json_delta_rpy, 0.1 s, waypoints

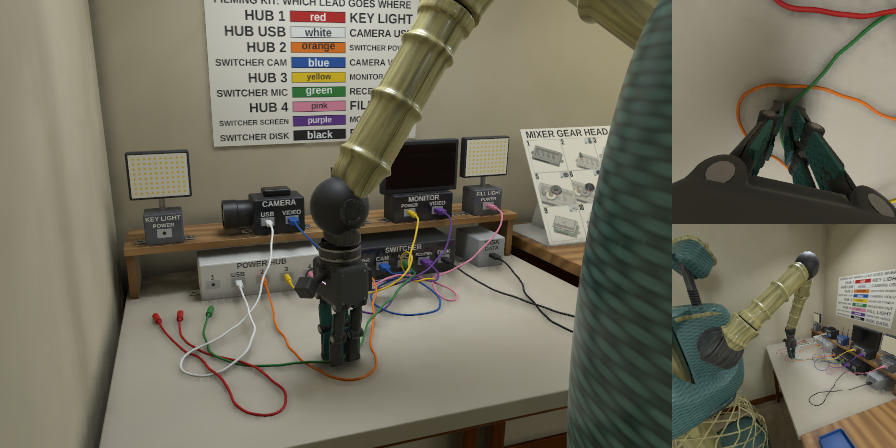R 594 -45 22, 0 0 -100, 98 -18 0, 13. Base. Camera 21 451 431, 73 -63 -26, -65 -76 -1

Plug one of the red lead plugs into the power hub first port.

{"arm": {"position": {"x": -0.2, "y": 0.2, "z": -4.4}, "rotation": {"roll": 0.0, "pitch": 0.0, "yaw": -0.1}, "grip": 0.02}, "base": {"forward": 0.2, "left": 0.0, "turn_left": 0.0}}
